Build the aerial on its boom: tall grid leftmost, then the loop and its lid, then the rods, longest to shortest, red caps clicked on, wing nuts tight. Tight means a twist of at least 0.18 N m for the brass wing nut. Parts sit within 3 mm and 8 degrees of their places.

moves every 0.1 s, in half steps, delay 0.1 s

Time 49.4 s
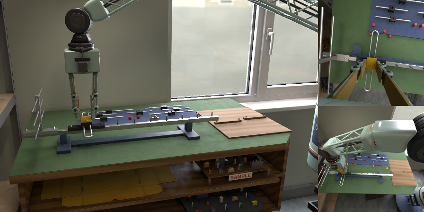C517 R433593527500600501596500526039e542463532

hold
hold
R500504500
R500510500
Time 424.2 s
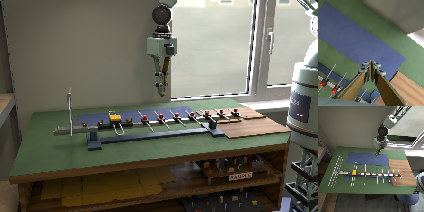C517 R505589606499600501574500567003e562401597

B501479500
hold
hold
hold
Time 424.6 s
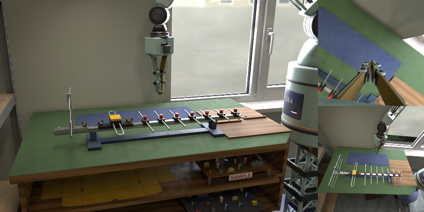C517 R503589616500600499574500567003e559402608

hold
hold
hold
R491498491500494500500
R482494480500484500500
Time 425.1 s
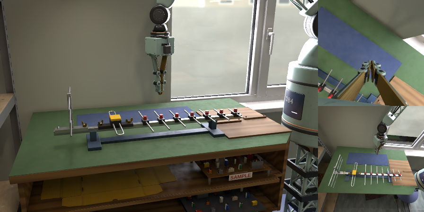C517 R503589615500600500574500567003e560401606

R465486461500470500500
R448480445500458500500
R433476425500446500500
R423474414500438500500
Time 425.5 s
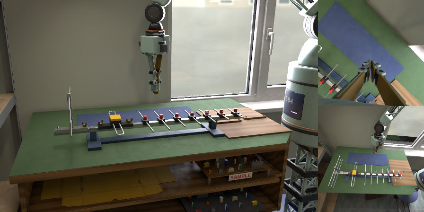C517 R496586608500600500559500581003e558402601

R420472412498434501500
R418472412499432503500
R418472412497432503500
R417472411497434503500
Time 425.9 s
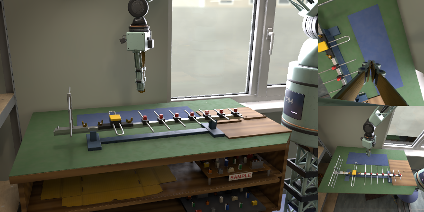C517 R479580590501600501515499599003e554406588

R417472411496434502500
R418472412496432502500
R418472412497432503500
R418472412497434503500
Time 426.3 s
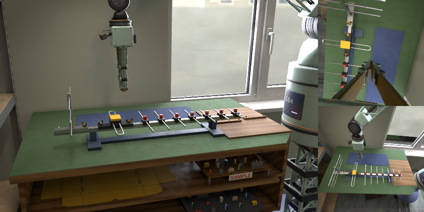C517 R462574571502600501466500594003e549412577

R418472412497434503500
R418474412497434503500
R418474412497434503500
R418474412497434503500
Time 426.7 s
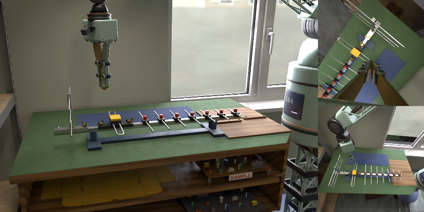C517 R444568553502600501425501566003e543423567

R426476420497438503500
R432480430497442503500
R446486445497452503500
R458492458497462503500
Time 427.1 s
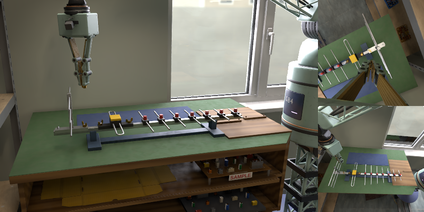C517 R429562535502600501403502526003e536438558

R462492460497470503500
R459492459497474503500
R459498459499474503500
R460504461499472503500
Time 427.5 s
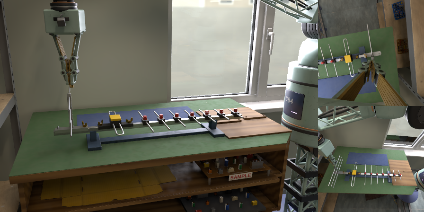C517 R420559526501600500400501501003e531449553

R465508463498474501500
R470520468500478500500
R472548473500482500500
R477576478499482503500
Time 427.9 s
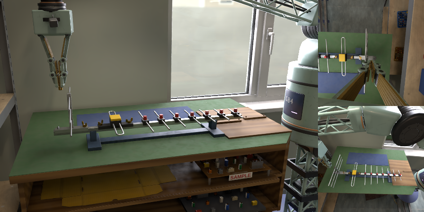C517 R414560519501600500401501484003e526467548

R483596488
R493596494
R495586498498500501500
R497566499
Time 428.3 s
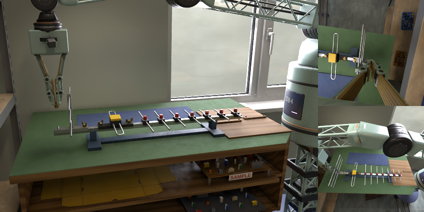C517 R410578515500600500404501474003e523484546

R498544501
R499524503
R498512501
R500508500
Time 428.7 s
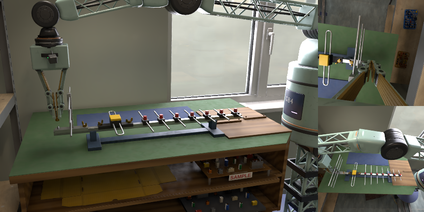C517 R409588515500600500404500473003e522489546

R500506500
R500504500
hold
hold
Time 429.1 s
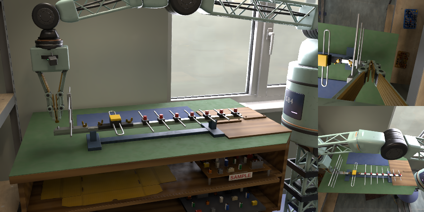C517 R409590515500600500404500473003e522489546

hold
R498506510
R497512517
R496518520500500500500
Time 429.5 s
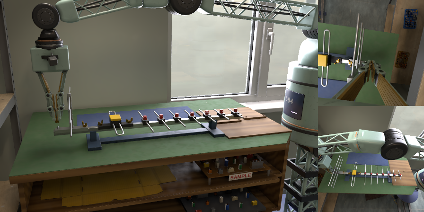C517 R409590516500600500404500473003e522489546

R494518516
R496518511
R498518505
R499514503
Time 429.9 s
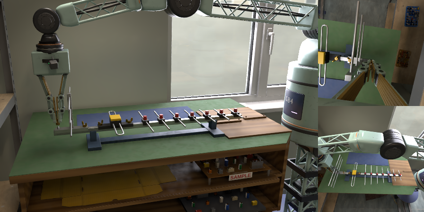C517 R408594519501600500404501474003e521491548

R500512500
hold
R500502500
hold
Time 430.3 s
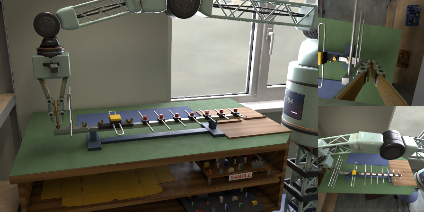C517 R408597519500600500404500473003e521492548

hold
R500500500500534500500
R500502500500570500500
R498504501500584500500
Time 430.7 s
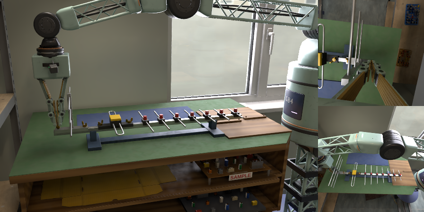C517 R408597519500600500402500482003e521492548

R498504501500584500500
R499504503500586500500
R499504503500586500500
R499504503500586500500
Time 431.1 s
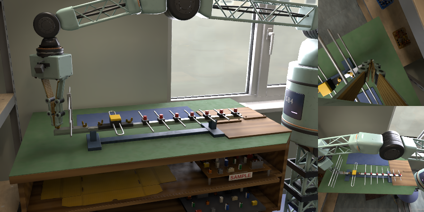C517 R408597519500600500409500542003e521493548

R499504503500584500500
R499504503500584500500
R499504503500586500500
R500504504500586500500
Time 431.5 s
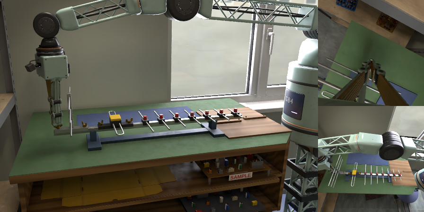C517 R407597519500600500444500583003e521494548

R502504504500586500500
R502504504500584500500
R502504504500584500500
R502504504500586500500
